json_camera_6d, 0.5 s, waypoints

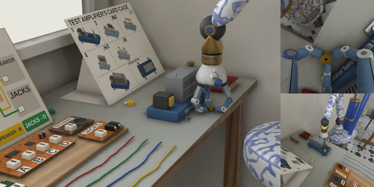R 211 52 1410, 2 95 32, -90 -13 43, 28, tips 0 -22 132, 19 11 132, -19 11 132. Camera 503, -2 -95 -32
{"arm": {"position": [0.211, 0.052, 1.410], "rotation": [-0.443, 0.299, -0.845, -0.896, -0.125, 0.425], "gripper": 0.028, "thumb": [0.000, -0.022, 0.132], "index": [0.019, 0.011, 0.132], "middle": [-0.019, 0.011, 0.132]}}

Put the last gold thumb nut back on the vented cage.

{"arm": {"position": [0.211, 0.042, 1.406], "rotation": [-0.412, 0.303, -0.860, -0.911, -0.115, 0.396], "gripper": 0.007, "thumb": [0.000, -0.020, 0.132], "index": [0.013, 0.007, 0.132], "middle": [-0.016, 0.009, 0.133]}}
